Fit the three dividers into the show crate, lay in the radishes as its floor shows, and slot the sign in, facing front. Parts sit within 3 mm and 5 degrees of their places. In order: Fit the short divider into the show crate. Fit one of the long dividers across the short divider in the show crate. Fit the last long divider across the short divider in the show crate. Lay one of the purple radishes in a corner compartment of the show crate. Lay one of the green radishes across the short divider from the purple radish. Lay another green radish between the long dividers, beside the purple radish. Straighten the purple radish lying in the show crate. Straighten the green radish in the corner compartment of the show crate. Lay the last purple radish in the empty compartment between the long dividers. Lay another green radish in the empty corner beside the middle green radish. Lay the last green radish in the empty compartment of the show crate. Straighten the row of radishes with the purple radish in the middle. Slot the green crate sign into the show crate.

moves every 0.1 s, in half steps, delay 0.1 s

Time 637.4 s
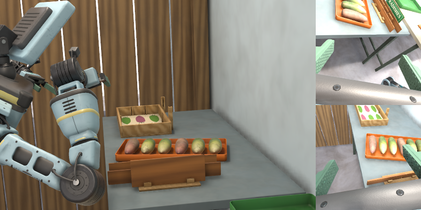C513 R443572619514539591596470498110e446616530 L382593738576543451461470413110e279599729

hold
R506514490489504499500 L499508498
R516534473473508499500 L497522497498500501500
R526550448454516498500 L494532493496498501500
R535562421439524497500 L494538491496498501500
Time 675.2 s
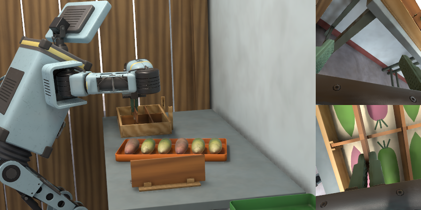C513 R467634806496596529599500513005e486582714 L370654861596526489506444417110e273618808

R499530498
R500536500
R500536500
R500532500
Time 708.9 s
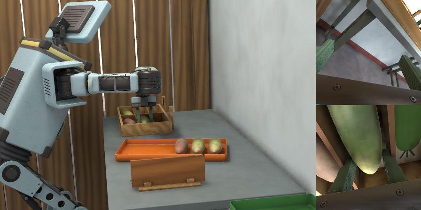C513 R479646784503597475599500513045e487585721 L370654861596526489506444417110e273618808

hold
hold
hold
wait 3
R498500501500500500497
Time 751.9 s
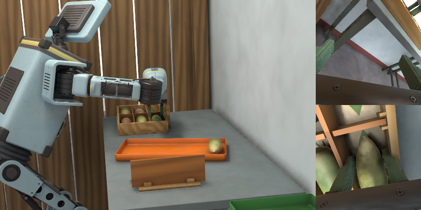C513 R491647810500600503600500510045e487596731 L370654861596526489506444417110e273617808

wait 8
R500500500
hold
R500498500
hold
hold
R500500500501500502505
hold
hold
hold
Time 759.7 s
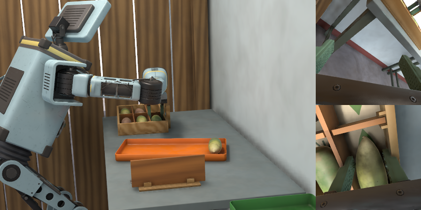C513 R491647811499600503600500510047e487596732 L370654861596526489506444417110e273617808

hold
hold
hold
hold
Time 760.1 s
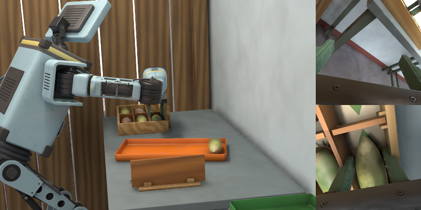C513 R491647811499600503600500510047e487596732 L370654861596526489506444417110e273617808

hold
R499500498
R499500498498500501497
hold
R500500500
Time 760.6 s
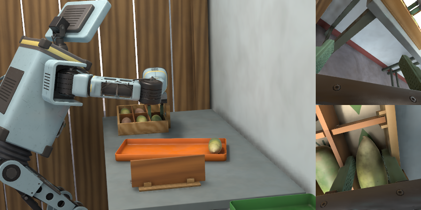C513 R491647811499600502600501510045e487596732 L370654861596526489506444417110e273617808

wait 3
R501500502
R499500504
R500500508
R499500511
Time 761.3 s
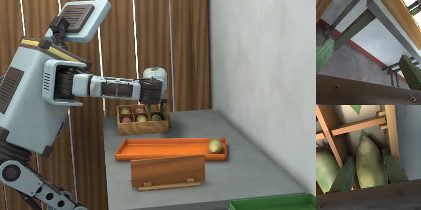C513 R491647811499600502600501510045e487596733 L370654861596526489506444417110e273617808

R499500513
R499500513
R499500511
R499500511
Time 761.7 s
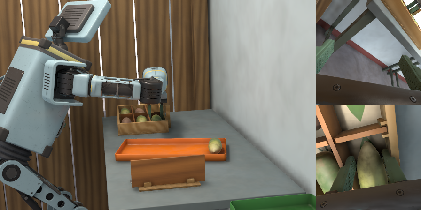C513 R491647814499600502600501510044e487596735 L370654861596526489506444417110e273617808

R499500511
R498500509
hold
R501500502
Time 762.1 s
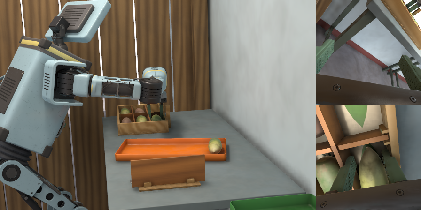C513 R491647816499600502600501510044e487596737 L370654861596526489506444417110e273617808

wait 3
R501498498
R503498497500500500460
R502500499502500499460
R502500499500500500460
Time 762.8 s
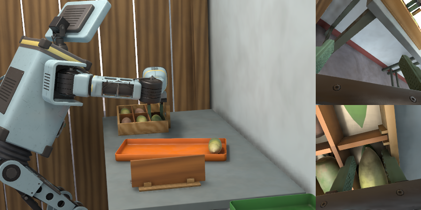C513 R491647816499600502600501510041e487596737 L370654861596526489506444417110e273617808

R500500500500500500500
hold
R499500498500496500500
R499502496500494500500
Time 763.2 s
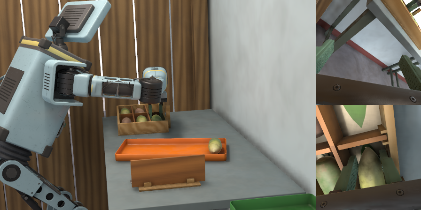C513 R491647816499600502600500510037e487596737 L370654861596526489506444417110e273617808

R501500496
R501500498500498500500
hold
hold
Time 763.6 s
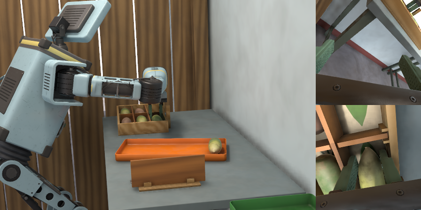C513 R491647815499600502599501513037e487596736 L370654861596526489506444417110e273617808

R500500500500500500510
R500500500500500500504
R500486500
R500460500
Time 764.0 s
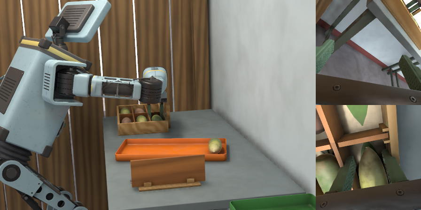C513 R491646815499600502599501513040e487596736 L370654861596526489506444417110e273617808

R502430493
R509406479
R521404453498502499500
R535422421497506495500
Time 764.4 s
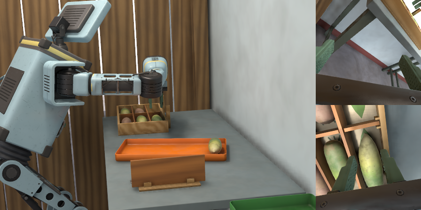C513 R493629812499600503599500513041e488590735 L370654861596526489506444417110e273617808

R546450399498506492513
R554474389499506488500
R555492386500506485500e478492394
R555502386502508485500e470496392
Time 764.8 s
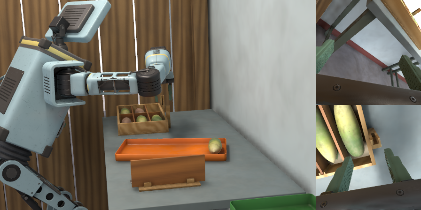C513 R503620790507600501599493508054e487584718 L370654861596526489506444417110e273617808

R555508384500508484500e463504400
R555510384498506484500e456500404
R555512384497506488500
R553512385496508493500
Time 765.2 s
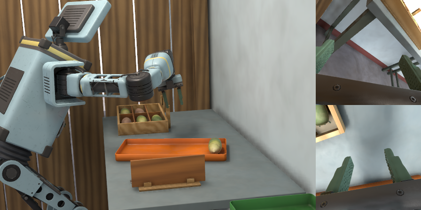C513 R515621764519598501598481503054e478584695 L370654861596526489506444417110e273617808

R550512384493508498500
R550510384490508503500
R550512382487508507500
R548512382486508510500
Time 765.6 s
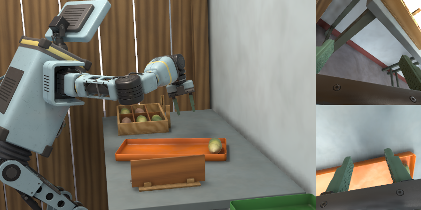C513 R526624738518598494598481498054e469584682 L370654861596526489506444417110e273617808

R548512382485510514500
R546512383484510517500
R546514385484508517500
R546516385483508515500
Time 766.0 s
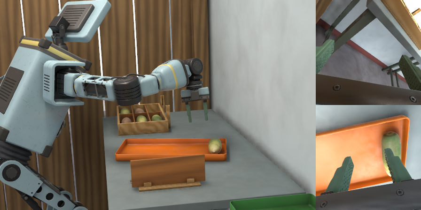C513 R536627711506598482599492493054e468585679 L370654861596526489506444417110e273617808

R545520389485508512500e521494524
R542524398488508509500
R533526421491506504500
R522530451
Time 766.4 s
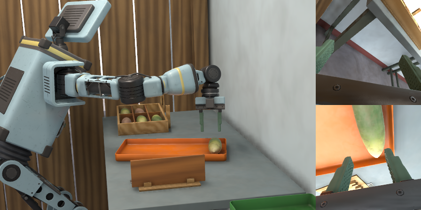C513 R545632687495596473599501487054e472584684 L370654861596526489506444417110e273617808

R515522478496500499500
R506510492
hold
hold
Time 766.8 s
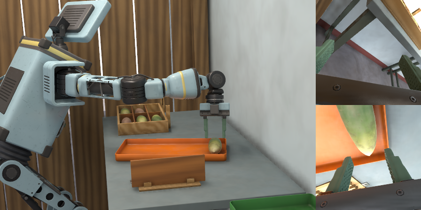C513 R547635682495595471599501486054e473585687 L370654861596526489506444417110e273617808

hold
hold
R498526501
R498550501500498500500
R498554499
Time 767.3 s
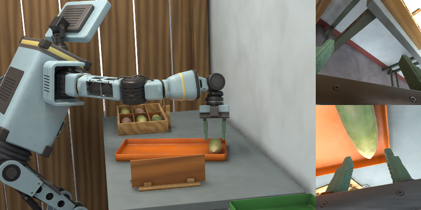C513 R547639682495595471599501487054e473586686 L370654861596526489506444417110e273617808

R499544498
R500526500
R501510502
hold
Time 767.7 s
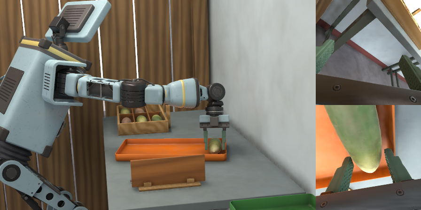C513 R547647682495595470599501487054e473589686 L370654861596526489506444417110e273617808

R500500500500500500460
R500500500500500500460
R500500500500500500460
R500500500500500500490
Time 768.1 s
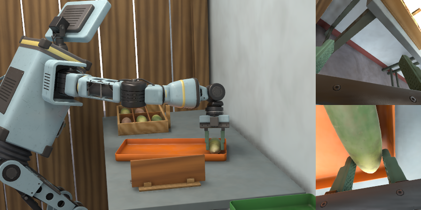C513 R547647682495595470599501487044e473589686 L370654861596526489506444417110e273617808

R500500500500500500490
R500500500500500500490
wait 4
R500492500
R500486500
R500480500
R500478500
R500484500
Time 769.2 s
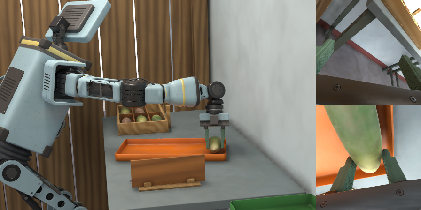C513 R547645682495595470599501487044e473588686 L370654861596526489506444417110e273617808

hold
hold
hold
R499468502
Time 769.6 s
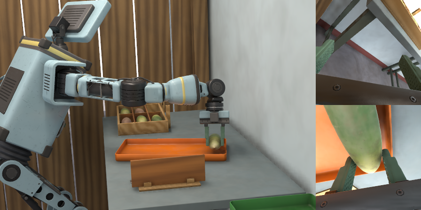C513 R547643682495595470599501487044e473588686 L370654861596526489506444417110e273617808

R496438509502500499500
R487422537502498499500
R474422567501496498500
R463436595502496493500
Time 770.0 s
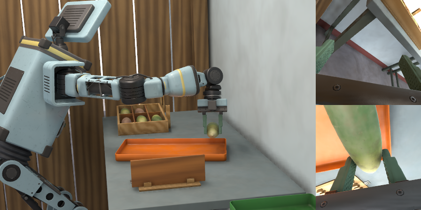C513 R545630688496596471599500488044e472585685 L370654861596526489506444417110e273617808

R455454613506496490500
R451472620508494490500
R450482625510494489500
R449488627513494486500e503496503
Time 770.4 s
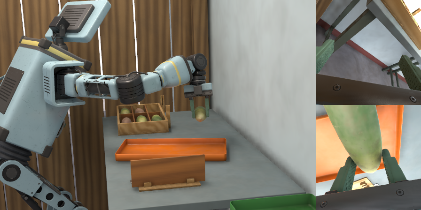C513 R536621712505596474599493492044e470583683 L370654861596526489506444417110e273617808

R447490628515492488500e509494512
R443492629516492490500e516496521
R442492627514494492500
R442492627511494495500
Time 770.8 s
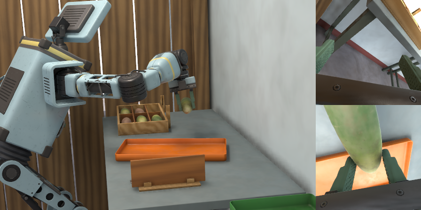C513 R524619740516597484599483497044e472583685 L370654861596526489506444417110e273617808

R440494627510494497500
R440494627506494500500e541494576
R439494623501496504500e539472587
R441494623498496507500e536450596
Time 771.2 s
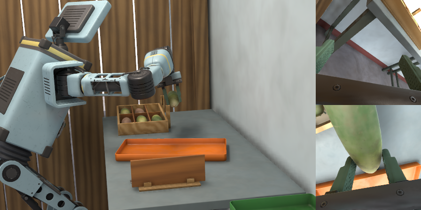C513 R512617768518598490598482500044e480582698 L370654861596526489506444417110e273617808

R443494620494496508500e526436609 Le500500500
R447494619489496507500e518434624
R452492618489496505500e507442628
R457496619487496505500e494450636
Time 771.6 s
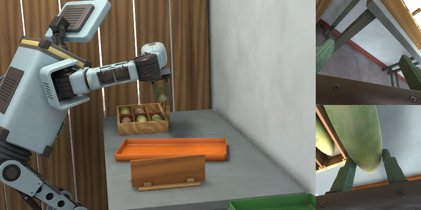C513 R499616794514598483599487504044e486570722 L370654861596526489506444417110e273617808

R461498620487498505500e484466643
R467502620488498503500e470470644
R473512619490496501500e458482639
R481526610494494500500
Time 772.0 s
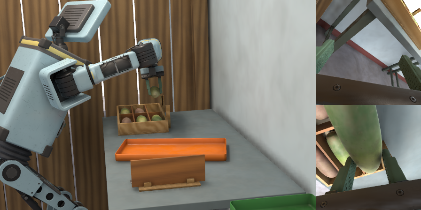C513 R492616821511596473599491506044e483561754 L370654861596526489506444417110e273617808

R486544595
R493564560500498500500
R498576525
R502570506502498499500
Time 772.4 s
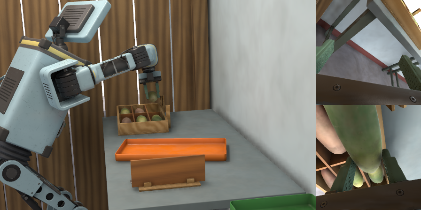C513 R489628838512595471599491509044e475566776 L370654861596526489506444417110e273617808

R502552499
R500528500
hold
hold
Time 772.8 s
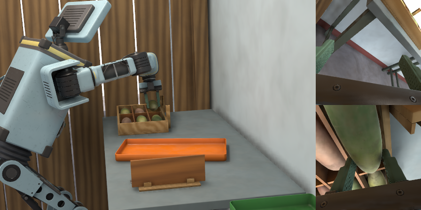C513 R489637838512595471599490510044e476573777 L370654861596526489506444417110e273617808

hold
R500504500
R500510500500500500500
R498510501
R496504501
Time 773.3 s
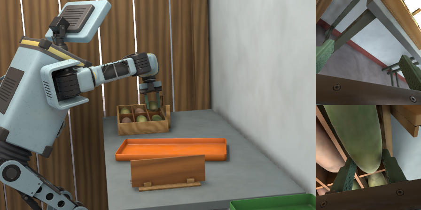C513 R489639838512595471599490510044e476573777 L370654861596526489506444417110e273617808

R496504499500500506500
R498508501499500513500
R500518500500500515500
R498524501499500511500
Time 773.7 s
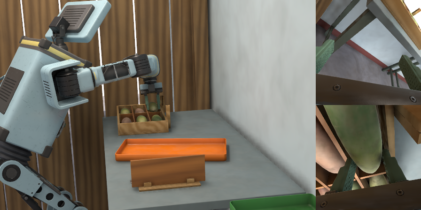C513 R489641838506595471599497510044e476575778 L370654861596526489506444417110e273617808

R500524500
R500520500501500502500
R500510500
hold
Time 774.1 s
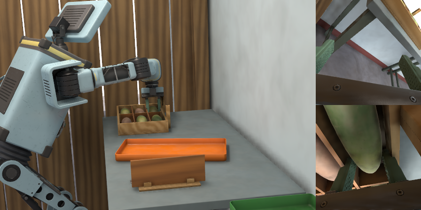C513 R488646838502595470600501510044e475579779 L370654861596526489506444417110e273617808

hold
R501500504
R502500506
hold
R501500502500500500510
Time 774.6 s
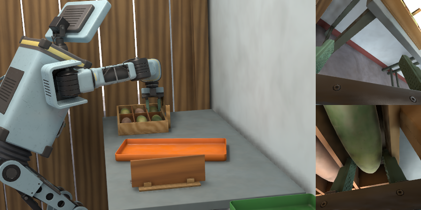C513 R489646839503595470600500509044e475579779 L370654861596526489506444417110e273617808

hold
hold
hold
hold
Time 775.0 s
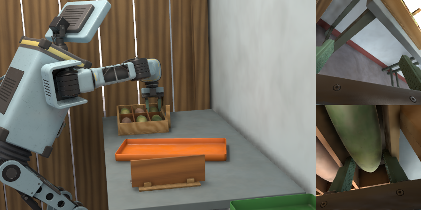C513 R489646839503595470600500509047e475579780 L370654861596526489506444417110e273617808

R499502498
R500502494500500500497
R501500489
R500500500
hold
